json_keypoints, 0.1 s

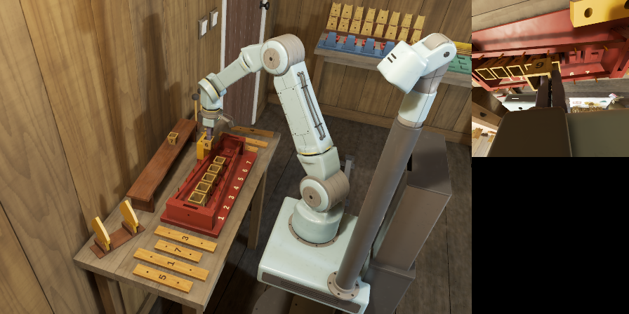R 505 -167 177, 0 10 -99, 5 -99 -10, 3. Base. Camera 59 870 979, 24 -75 -62, -94 -35 5
{"arm": {"points": [505.8, -179.1, 296.4, 504.7, -155.8, 178.1, 505.9, -178.4, 175.8]}, "base": [0.0, 0.0, 0.000]}

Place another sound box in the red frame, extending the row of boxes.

{"arm": {"points": [478.7, -215.1, 286.4, 477.9, -193.1, 168.0, 478.8, -213.0, 166.0]}, "base": [0.0, -0.1, 0.000]}
